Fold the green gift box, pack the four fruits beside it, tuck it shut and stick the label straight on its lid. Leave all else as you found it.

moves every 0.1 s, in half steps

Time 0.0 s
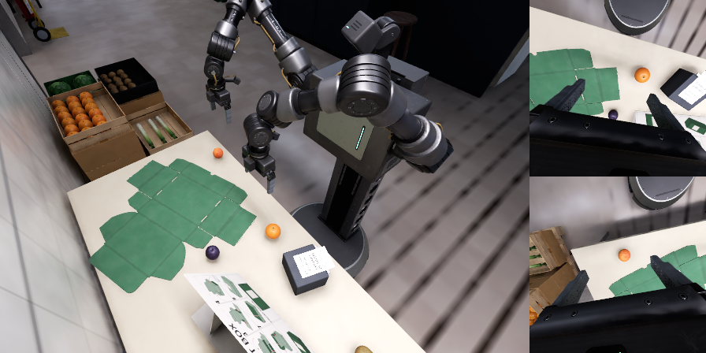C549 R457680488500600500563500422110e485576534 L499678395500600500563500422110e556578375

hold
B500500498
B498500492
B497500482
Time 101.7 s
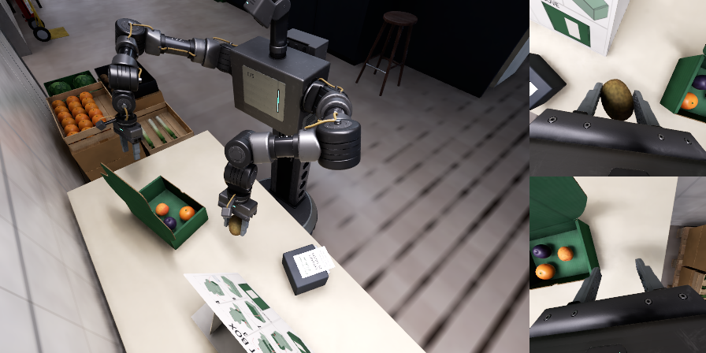C549 R375688435484596478420500560061e379608509 L478693360487597477415501553053e547608366

L394520581505506496500
L394522581505506496500
L394522581506506498500
L396520581506506498500
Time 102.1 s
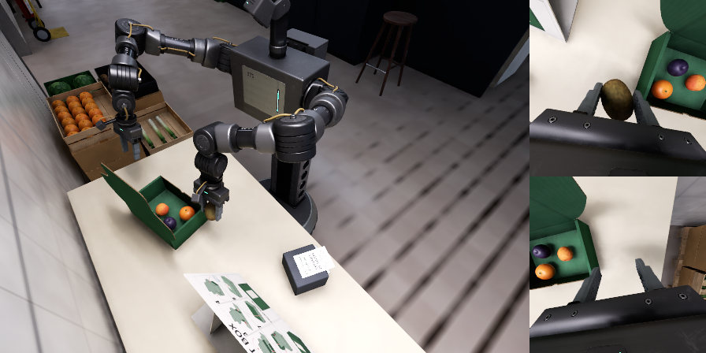C549 R375688435484596478420500560061e379608509 L456698376488598482417501556053e522610373

L394520583506506498500
L394522581506506498500
L391522578504504499500e395522577
L389528572504504499500e396528587
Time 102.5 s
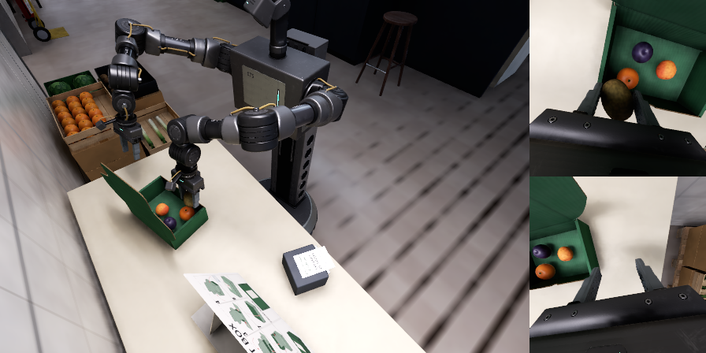C549 R375688435484596478420500560061e379608509 L437702391490598485419500559053e500615386

L391536563e402538594
L408562548
L427584535
L461590517
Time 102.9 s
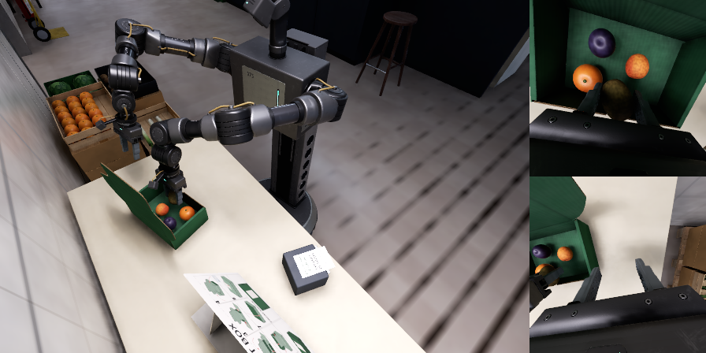C549 R375688436484596478420500560061e379608510 L416717403490599487420500560053e482626404

L487580504
L503556495
L505536496
L501516498
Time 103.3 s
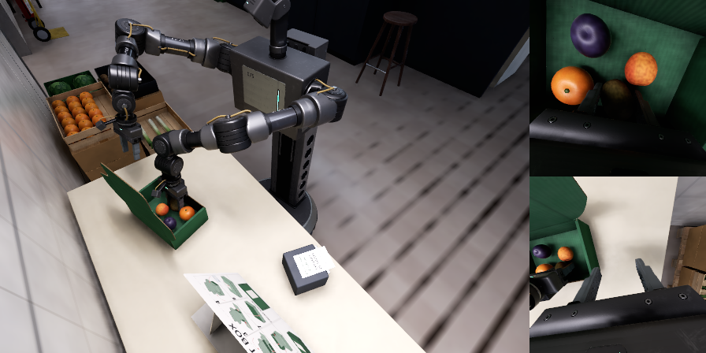C549 R375688435484596478420500559061e379608509 L416727403490599486420500560053e479636406

hold
hold
hold
R507490490502488506497 L500502500500500500511
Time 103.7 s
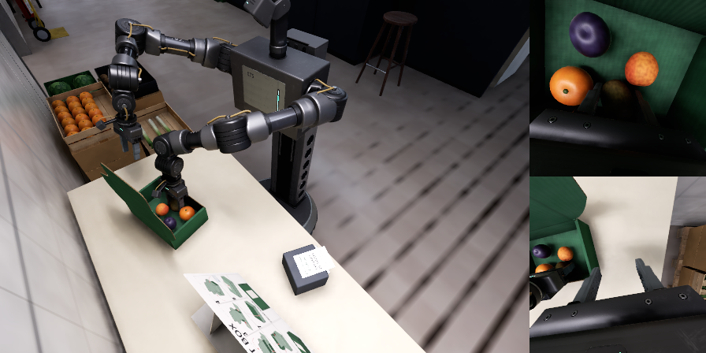C549 R375688435484596478420500560061e379608509 L416727403490598486420500560053e479636406

R516480481503476512500
R522466469505462519497 L500500500
R527460461506454523500e534458466 L502492499
R531454456507448525500 L505466503
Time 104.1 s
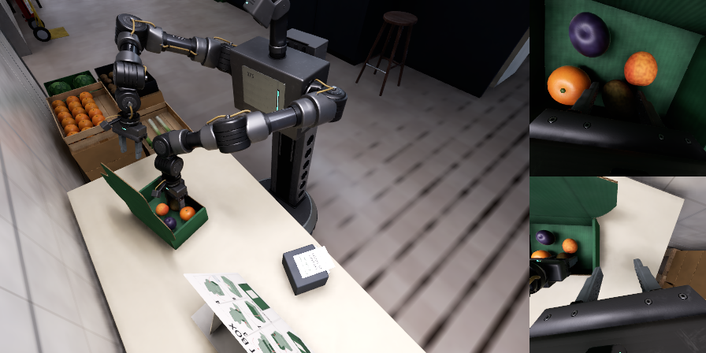C549 R379681429477594476407486534056e383603504 L416727403490598486420500560064e479636406

R534454457507446527500 L510436507
R534454459507448527500 L519402509
R532454460507448525500 L531386506
R532456458507448525500 L560398485e556406453
